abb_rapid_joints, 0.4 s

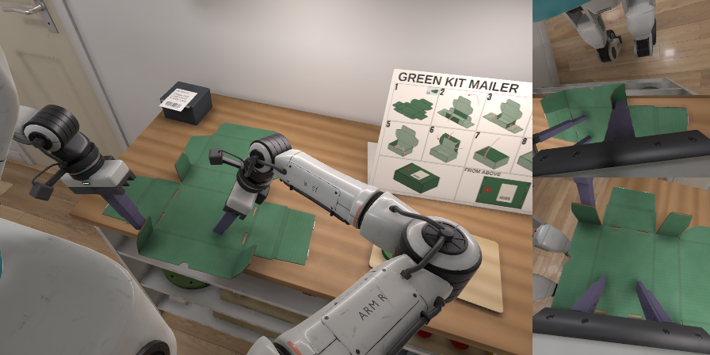R joints 84 40 -93 103 -82 62 -33, 443 -55 19, -2 43 -90, 100 5 0, 70. L joints 100 50 -101 130 -84 66 -99, 340 101 63, 1 -30 -95, -4 95 -30, 0. Torso joints 286. Base. Camera 57 -288 647, 63 21 -75, 31 -95 0
T_ROB_R: MoveAbsJ [84.4,39.7,-93.5,102.9,-82.0,62.4,-33.3], vmax, fine, tool0;
T_ROB_R: g_MoveTo 70.0;
T_ROB_L: MoveAbsJ [99.7,50.2,-100.8,129.8,-84.4,66.3,-99.3], vmax, fine, tool0;
T_ROB_L: g_MoveTo 0.0;
Set_torso [285.5];
Set_base [0.0,0.0,0.0];

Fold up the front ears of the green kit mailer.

T_ROB_R: MoveAbsJ [83.5,39.3,-94.2,102.4,-82.9,61.7,-33.3], vmax, fine, tool0;
T_ROB_L: MoveAbsJ [95.7,43.2,-101.4,127.1,-89.3,62.2,-94.8], vmax, fine, tool0;
T_ROB_L: g_MoveTo 0.3;
